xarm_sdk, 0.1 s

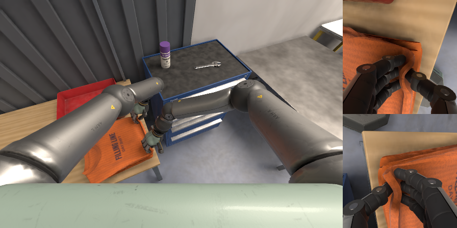R 385 129 884, -20 41 -89, -40 80 45, 6, tips 0 -18 145, 23 0 147, 0 6 147, -23 3 146. L 568 219 883, -20 39 -90, 39 -81 -44, 4, tips 0 15 144, 23 0 145, 0 -6 148, -23 -1 145. Base. Head 0 57. Camera 125 1 1641, 54 0 -84, 0 -100 0
right.set_servo_cartesian([385.1, 128.6, 884.3, 153.2, 0.3, -153.7])
right.set_gripper_position(42)
right.move_thumb(0.0, -17.8, 144.9)
right.move_index(23.0, 0.2, 146.5)
right.move_middle(0.0, 6.1, 147.3)
right.move_ring(-23.0, 2.8, 145.9)
left.set_servo_cartesian([568.4, 218.6, 883.1, -153.8, 0.5, 26.3])
left.set_gripper_position(28)
left.move_thumb(0.0, 15.4, 144.4)
left.move_index(23.0, 0.2, 145.1)
left.move_middle(0.0, -6.5, 148.1)
left.move_ring(-23.0, -0.9, 145.5)
base.move(0.0, 0.0, 0.0)
head.move(0.0, 57.3)

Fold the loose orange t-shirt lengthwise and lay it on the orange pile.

right.set_servo_cartesian([385.7, 127.1, 883.8, 153.5, 0.1, -153.7])
right.set_gripper_position(0)
right.move_thumb(0.0, 1.4, 136.6)
right.move_index(23.0, -9.7, 141.4)
right.move_middle(0.0, -6.6, 141.4)
right.move_ring(-23.0, -5.7, 141.9)
left.set_servo_cartesian([567.7, 216.8, 880.7, -154.2, 0.5, 26.3])
left.set_gripper_position(2)
left.move_thumb(0.0, -2.6, 136.1)
left.move_index(23.0, 6.5, 142.2)
left.move_middle(0.0, 8.1, 141.9)
left.move_ring(-23.0, 7.0, 141.7)
base.move(0.0, 0.1, 0.0)
